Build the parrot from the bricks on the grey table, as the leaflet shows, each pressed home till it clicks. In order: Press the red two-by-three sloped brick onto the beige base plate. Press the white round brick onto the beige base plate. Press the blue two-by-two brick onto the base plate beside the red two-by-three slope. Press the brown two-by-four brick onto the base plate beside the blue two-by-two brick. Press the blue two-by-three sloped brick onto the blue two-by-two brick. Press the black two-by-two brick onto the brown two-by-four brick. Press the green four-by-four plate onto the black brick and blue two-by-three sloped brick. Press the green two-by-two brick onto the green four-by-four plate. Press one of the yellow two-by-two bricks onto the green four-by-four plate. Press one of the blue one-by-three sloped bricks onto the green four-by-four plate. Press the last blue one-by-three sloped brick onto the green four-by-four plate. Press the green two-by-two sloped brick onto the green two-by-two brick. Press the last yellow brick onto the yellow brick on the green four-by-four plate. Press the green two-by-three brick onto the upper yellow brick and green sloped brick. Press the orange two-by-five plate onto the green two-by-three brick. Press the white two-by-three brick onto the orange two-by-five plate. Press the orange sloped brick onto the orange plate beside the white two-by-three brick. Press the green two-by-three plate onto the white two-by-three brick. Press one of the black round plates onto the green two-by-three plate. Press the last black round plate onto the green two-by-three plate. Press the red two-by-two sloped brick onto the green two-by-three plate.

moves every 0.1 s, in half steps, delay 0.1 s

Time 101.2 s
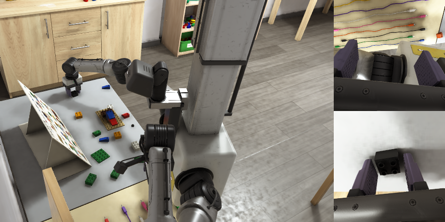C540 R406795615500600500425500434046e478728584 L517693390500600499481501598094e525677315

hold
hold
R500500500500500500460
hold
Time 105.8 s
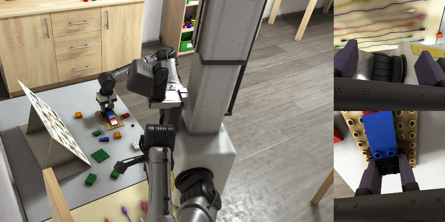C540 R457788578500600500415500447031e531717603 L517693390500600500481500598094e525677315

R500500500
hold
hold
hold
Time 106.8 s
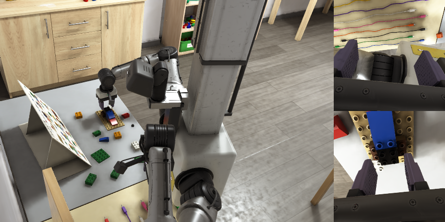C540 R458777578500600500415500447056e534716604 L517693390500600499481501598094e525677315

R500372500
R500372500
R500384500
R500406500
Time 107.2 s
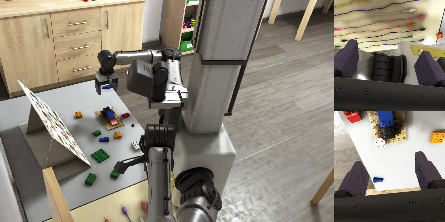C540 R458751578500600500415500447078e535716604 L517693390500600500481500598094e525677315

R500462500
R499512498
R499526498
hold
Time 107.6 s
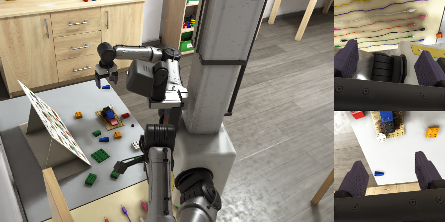C540 R458748578500600500415500447078e534716604 L517693390500600499481501598094e525677315

hold
hold
B496499497
B486495490
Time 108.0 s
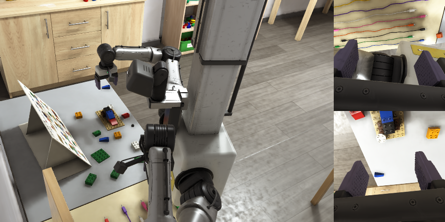C540 R458748578500600500415500447078e535716604 L517693390500600499481501598094e525677316

B471489481
B458484472
B450480466
B448478464
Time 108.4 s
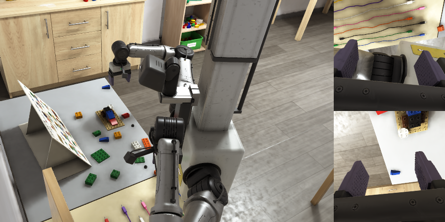C540 R482748594500600500412500453078e560716614 L527693402500600500488500599094e529677327

B451478467
B460480472
B473485480
B487493490
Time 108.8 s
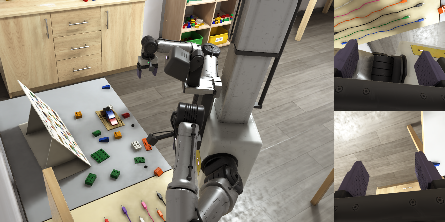C540 R511748612500600500408500461078e590716624 L540693417500600500497500600094e535677341

R491500495
hold
hold
hold
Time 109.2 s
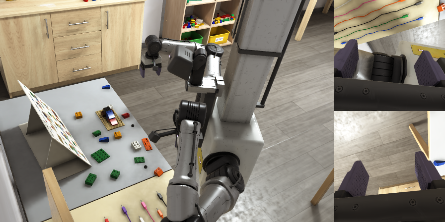C540 R511748611500600499408500461078e591716624 L539692416500600499497501600094e535677341

hold
hold
hold
hold
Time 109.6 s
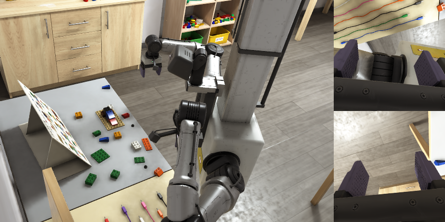C540 R511748612500600500408500461078e591716624 L539693416500600499497501600094e535677341

hold
R489508478500498500500
R477516453500494500500
R462526425500492500500
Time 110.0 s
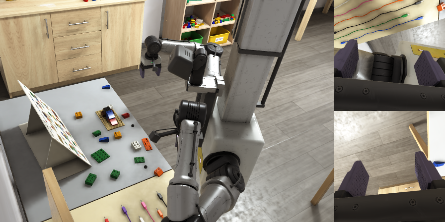C540 R509750607500600500409500460078e588716625 L539693417500600500497500600094e535677341

R454532404500490500500
R448536394500488500500
R448536394500488500500
R448534394500490500500
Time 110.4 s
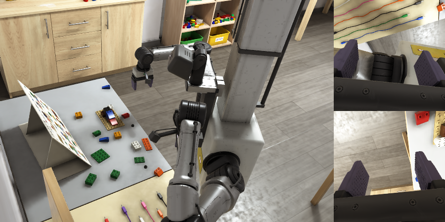C540 R499757586500600500412500452078e570716625 L539693417500600499497501600094e535677341

R449532393500490500500
R449532393500488500500
R448534394498488501500e387510469
R448534394498488501500
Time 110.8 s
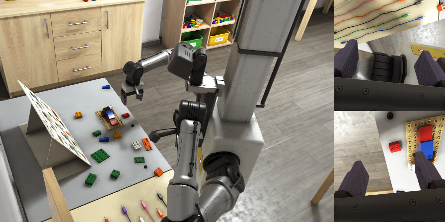C540 R488764563501600500416500445078e546719620 L539693417500600499497501600094e535677341

R448532394500490500500
R449534393500490500500
R449534393500488500500
R448534394498488501500e404516430
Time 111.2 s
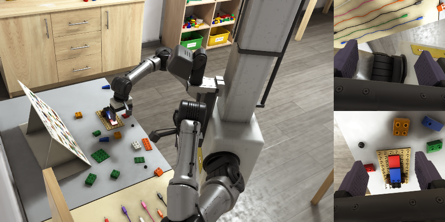C540 R477771541501600500421501439078e522723608 L539693417500600499497501600094e535677341

R448536396499488503500
R448536396501488502500
R451540397500490500500
R455542408498490501500
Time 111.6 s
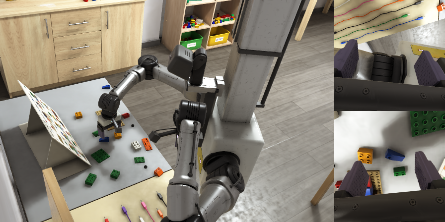C540 R466779518500600501426501432078e504728590 L539693417500600499497501600094e535677341

R463542422498490501500
R472538444
R482530466501496502500
R492518486
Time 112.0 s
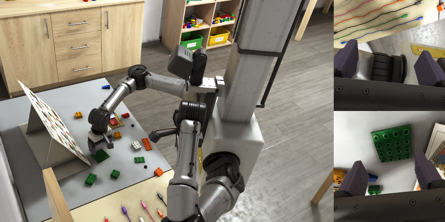C540 R459787505500600500430500429078e496733578 L539693417500600499497501600094e535677341

hold
hold
hold
hold
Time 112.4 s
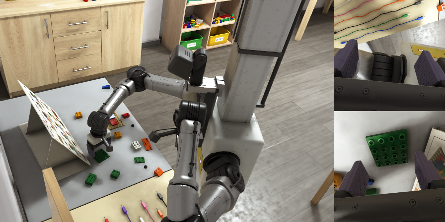C540 R459788505500600500430500428078e496733577 L539693417500600499497501600094e535677341

hold
R498514501
R497528499
R499536498499500498500
R502532499499500498460
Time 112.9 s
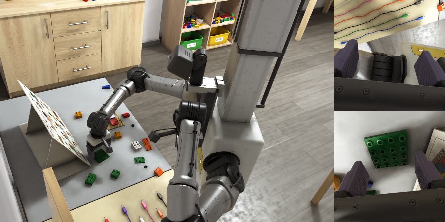C540 R459792505500600500430500428078e496736576 L539693417500600500497500600094e535677341

R500524500500500500460
R500514500500500500460e499500498
R500506500
R500500500500500500460
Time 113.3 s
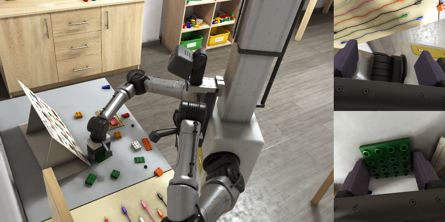C540 R459796505501600500430500429064e496737576 L539693417500600499497501600094e535677341

R500500500500500500490
R500500500500500500490
R500500500500500500490
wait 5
R500486500
R500470504
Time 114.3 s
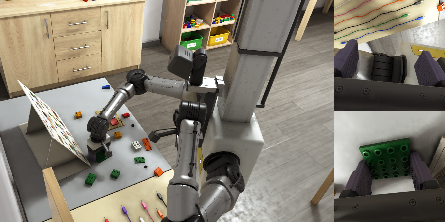C540 R459795505501600500430500429063e496736576 L539693417500600499497501600094e535677341

R499458530500502500500
R500456560500506500500
R500460588500510500500
R502466604500510500500
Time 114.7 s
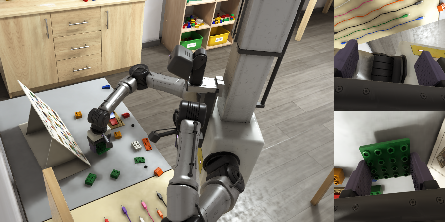C540 R459787516500600500427500431063e501731585 L539693417500600500497500600094e535677341

R503470611500510500500
R501474611500510500500e557474568
R501478611500512500500
R500480614500512500500
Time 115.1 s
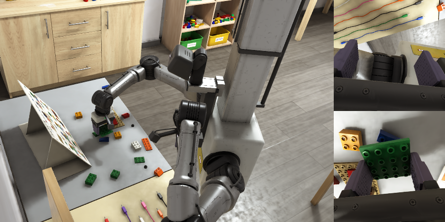C540 R459781539500600499422500437063e513727600 L539693417500600500497500600094e535677341

R501482613500510500500
R501486611502510499500
R502490603502510499500
R500494592500510500500
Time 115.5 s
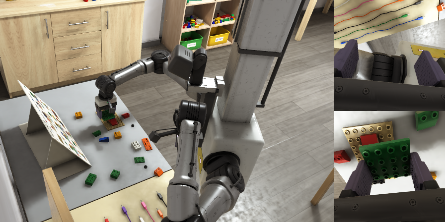C540 R460778563500600500418500443063e526724610 L539693417500600500497500600094e535677341

R501502575500508500500
R500510556
R500516528e509496505
R498518507
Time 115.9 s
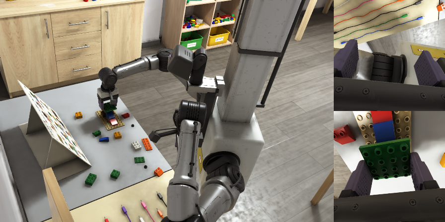C540 R460779575500600500416500446063e531724613 L539693417500600500497500600094e535677341

R499516498
R499516498500502500500
R500512500
R500508500
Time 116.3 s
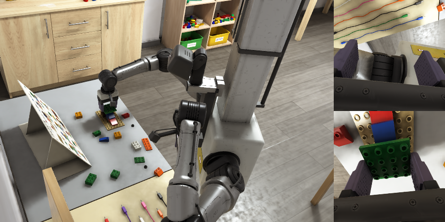C540 R460783575500600500415500447063e531725613 L539693417500600499497501600094e535677341

hold
hold
R500500500
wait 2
R500502500
R500504500
R500506500
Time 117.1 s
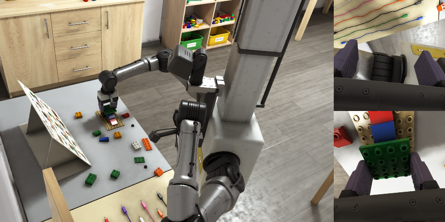C540 R460783575500600500415500447063e531725613 L539693417500600499497501600094e535677341

R500508500
R500512500
R500516500
R500520500
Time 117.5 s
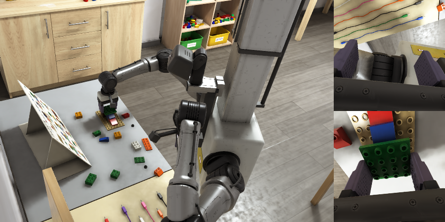C540 R460784575500600500415500447063e531725613 L539693417500600500497500600094e535677341

R500524500
hold
hold
R502510499501500502511
R502502499
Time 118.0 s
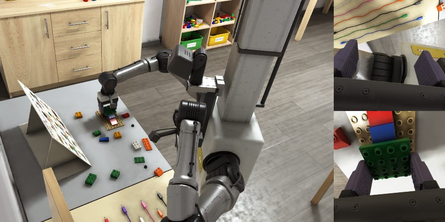C540 R460785575500600500415500447063e531726613 L539693417500600500497500600094e535677341

hold
hold
hold
hold
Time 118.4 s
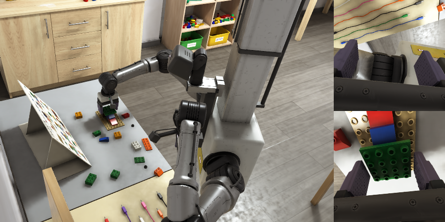C540 R460786575500600500415500447074e531726613 L539693417500600499497501600094e535677341

hold
R500498500
hold
hold
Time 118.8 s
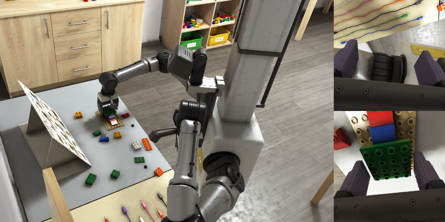C540 R460785575500600500415500447074e531726613 L539693417500600499497501600094e535677341

hold
R500486500
R502472493500500500472
R506468465500508500500
R514474432499518498500
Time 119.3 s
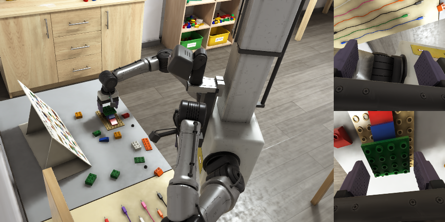C540 R460781574499600500415499448074e531724613 L539693417500600500497500600094e535677341

R521482401499526498500
R526490387500530500500e457500472
R526496380500530500500e451498468
R524500381500530500500
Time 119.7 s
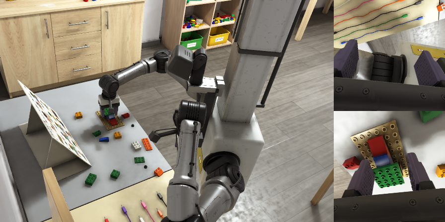C540 R465778553500600500406500465047e522724608 L539693417500600499497501600094e535677341

R526504380499530498500
R526504380500532500500
R526506380500532500500
R526508380499532498500
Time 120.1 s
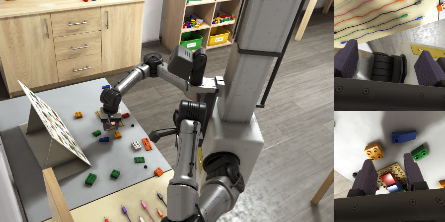C540 R470778527500600501401500487046e509728596 L539693417500600499497501600094e535677341

R526510380497530499500e437514422
R526512380498530501500e440518414
R526514380500532500500e444522406
R525518383500532500500e450526399
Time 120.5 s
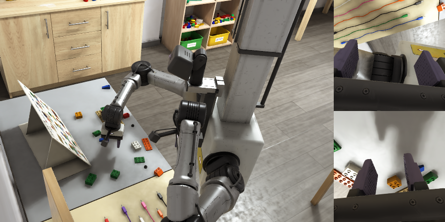C540 R475781502500600500400500509046e496732578 L539693417500600499497501600094e535677341

R524522392500528500500e459526407
R520524408500524500500e470524417
R515524434498520501500
R510522460498514501500
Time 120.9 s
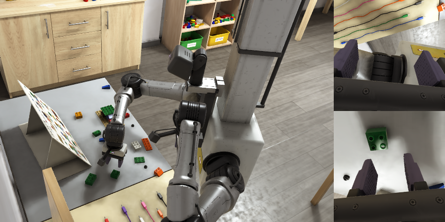C540 R480785480500600500404500529046e489737560 L539693417500600499497501600094e535677341

R506514483
R500506496
hold
hold
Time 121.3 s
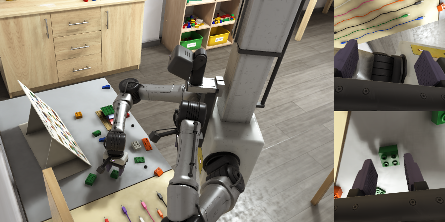C540 R481788476500600500406500533046e489739558 L539693417500600499497501600094e535677341

R500510500
R500522500
R502528499
R500526500500500500460
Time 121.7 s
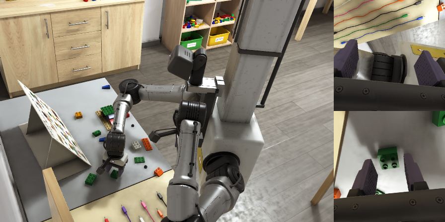C540 R481791477500600500406500533046e489741558 L539693417500600499497501600094e535677341

R500518500500500500460
R500512500500500500460
R500506500500500500460
R500502500500500500467
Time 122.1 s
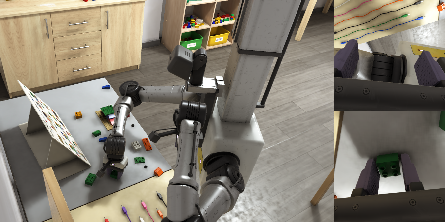C540 R481794476500600500406500533032e490742558 L539693417500600500497500600094e535677341

hold
hold
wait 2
R500486500
R498470507500502500500
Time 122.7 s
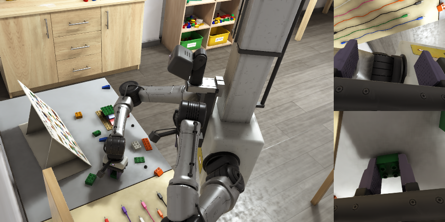C540 R481794476500600500406500533031e490742558 L539693417500600499497501600094e535677341

R492458535500508500500
R487456570500516500500
R479460601500522500500
R478466618502524499500
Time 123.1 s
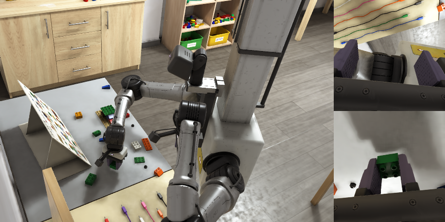C540 R478785489500600500409500542031e493737570 L539693417500600500497500600094e535677341

R476472625502526499500e552470604
R476474625500526500500e559468601
R474478626500526500500e565472595
R475480628500526500500
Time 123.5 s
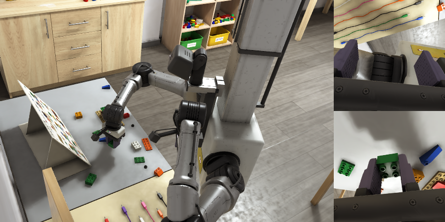C540 R473779516500600500419500559031e505731591 L539693417500600500497500600094e535677341

R475480628500526500500
R475482628502526499500
R475484628502526499500
R474486626500526500500
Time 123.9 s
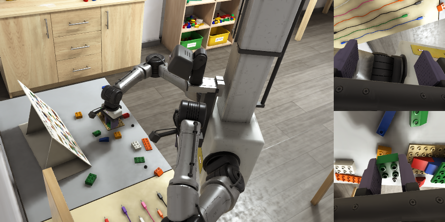C540 R468775544500600500432500573031e520727606 L539693417500600500497500600094e535677341

R477490616500524500500
R479496605500522500500e544482530
R483502582500516500500e531488520
R487508561503512501500
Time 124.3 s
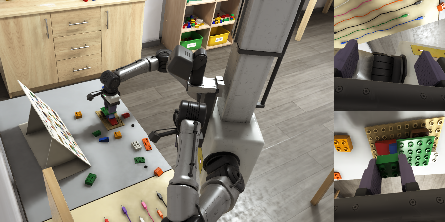C540 R464774566500600499444501583031e530724613 L539693417500600500497500600094e535677341

R493514533502508499500
R499520509
R499518498500500500500
R499516498
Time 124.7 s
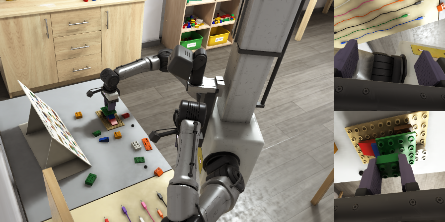C540 R463778570500600500447500585031e531725614 L539693417500600499497501600094e535677341

R500510500
R500508500
hold
hold
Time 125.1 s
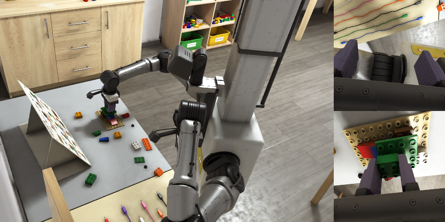C540 R463779570500600500447500585031e531726613 L539693417500600499497501600094e535677341

hold
R502504499499500503500
R501506497
R502508499
R500508500
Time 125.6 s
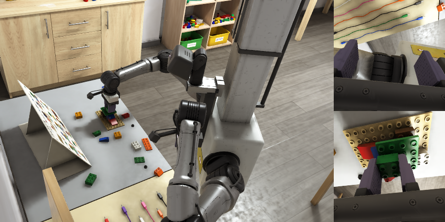C540 R463780570499600499447500585031e532726614 L539693417500600500497500600094e535677341

R498510501
R500516500
R500520500
R502524499
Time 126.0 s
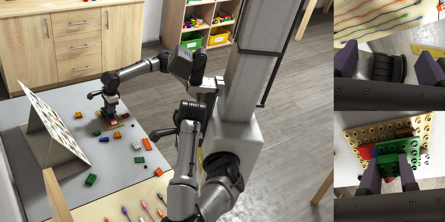C540 R463781570499600500447500585031e532726614 L539693417500600500497500600094e535677341

hold
hold
R500510500
R499498503
R498496501
